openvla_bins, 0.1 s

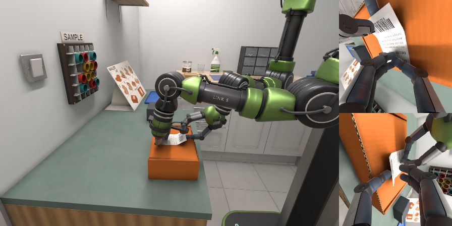R 61 73 656, -85 50 19, -53 -78 -33, 17, tips 0 -18 146, 12 16 146, -12 16 147. L -26 91 651, -2 49 87, -36 81 -47, 0, tips 0 0 143, 12 -7 146, -12 -6 146. Base. Camera 1240, 3 -93 -38

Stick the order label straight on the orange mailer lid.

132 128 128 128 128 128 34 128 128 128 128 128 128 128 128 128 128 128 128 128 128 128 0 128 128 128 128 128 128 128 128 128 128 128 128
